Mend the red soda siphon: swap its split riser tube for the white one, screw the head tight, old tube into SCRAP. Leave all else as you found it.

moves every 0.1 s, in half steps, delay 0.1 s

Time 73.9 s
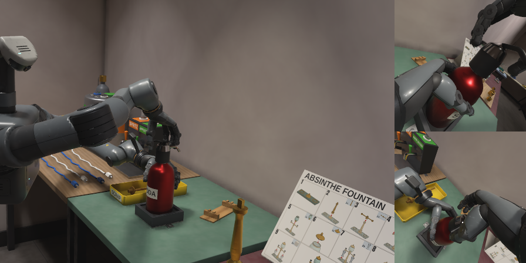C514 R477605622499600502566499575063t516506624i527586625m506586625r484587621e444565513 L480634619514530406401503486087t517506624i528403624m506403625r483403622e372619710

R506500503500536500500t501511500r500498500 Li500522501m499516499r498507501
R506500503500536500500t502508500i500496500m500496500r500499500e498482522 Li500522501m499516499r498507501
R508500501500538500500t502504500i500499500m500498500r500499500 Li500522501m499516499r498507501
R508500501498540500500t503502500i500501500m500500499r500499500 Li500522501m499516499r498507501
R510500499498540500500t503501500i500502500m500501500r500499500 Li500522501m499516499r498507501
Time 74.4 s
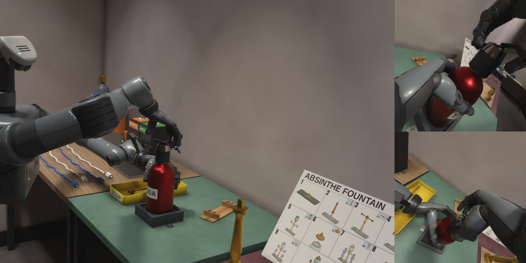C514 R477605623499600502586500551053t514511624i526579625m506581625r484589621e444561518 L480634619514530406401503486087t517506624i528403624m506403625r483403622e373619710

R510500497498540500500t504502500i500503500r500499500 Li500522501m499516499r498507501
R510498497498542500500t505502501r500499500 Li500522501m499516499r498507501
R511498495498544500500t506503501r500499500 Li500522501m499516499r498507501
R511498493498544500500r500500499 Li500522501m499516499r498507501
R509498491498542500500m500501500r500500499e493482531 Lt502465502i500522501m499516499r498507501
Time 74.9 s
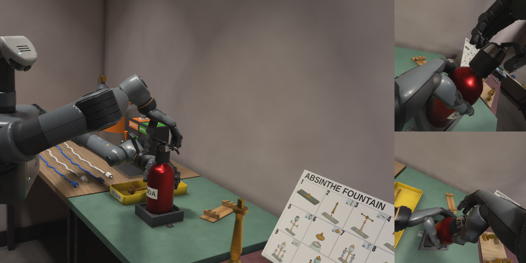C514 R479605624499600502598501522061t509505623i527582625m506582625r484590621e445559526 L480634620514530406401503486087t517506624i528403624m506403625r483403622e373619710

R509498491498538500500i500501500 Li500522501m499516499r498507501
Rt512505502r500499500 Li500522501m499516499r498507501
Li500523501m499516499r498507501
Li501522501m499516499r498507501
Li501522501m499516499r498507501
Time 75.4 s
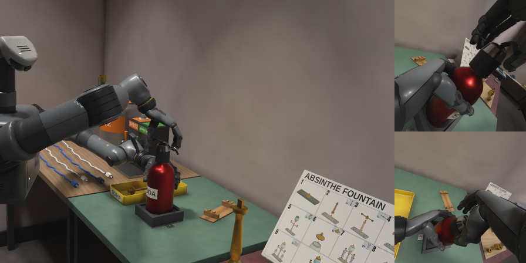C514 R479605625499600503600501508063t504504622i527583625m506583625r483592621e444557530 L480634619514530406401503486087t517506624i528403624m506403625r483403622e373619710

R505498488496520500500 Li501522501m499516499r498507501
R505498490496524500500 Li501522501m499516499r498507501
R505498490496528500500r500499500 Li501522501m499516499r498507501
R507498491496534500500 Lt501465502i501522501m499516499r498507501
R507498489496536500500r500499500 Li501522501m499516499r498507501
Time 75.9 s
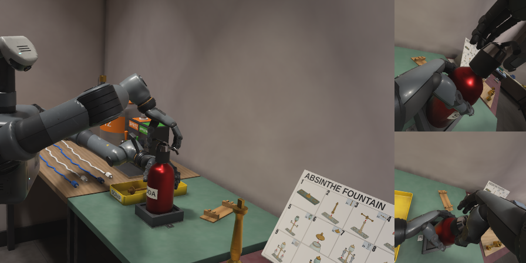C514 R479605625499600503600501502063t502504621i527583625m506583625r483592621e444557531 L480634619514530406401503486087t517506624i528403624m506403625r483403622e373619710

R505498488496532500500 Li501522501m499516499r498507501
Rr500499500 Li501522501m499516499r498507501
Rt516507503r500499500 Li501522501m499516499r498507501
Li501522501m499516499r498507501
R505498486496518500500t513507503r500499500 Lt501466502i501522501m499516499r498507501
R503498486496510500500t513503503i500504500m500504500r500501500 Li501522501m499516499r498507501
